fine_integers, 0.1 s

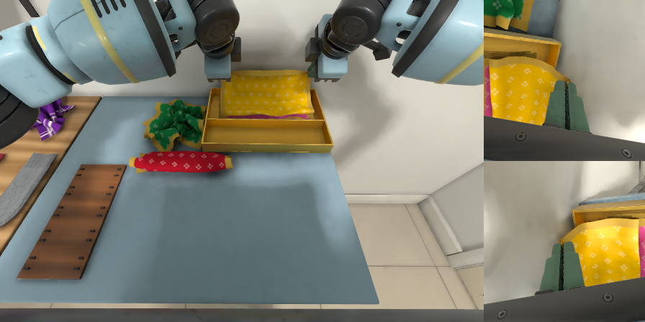R 713 -174 97, 59 1 -81, -81 0 -59, 2. L 708 47 101, 60 0 -80, 80 1 60, 2. Base. Head 0 54. Camera 242 0 373, 58 0 -81, 0 -100 0
71304,-17402,9738,-18549,18596,-5997,203,70825,4700,10085,18479,18569,6096,202,0,0,0,20,9477

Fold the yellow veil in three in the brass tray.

72173,-17400,9020,-18385,18428,-6209,50,71707,4709,9394,18341,18432,6286,0,6,20,1,25,9470
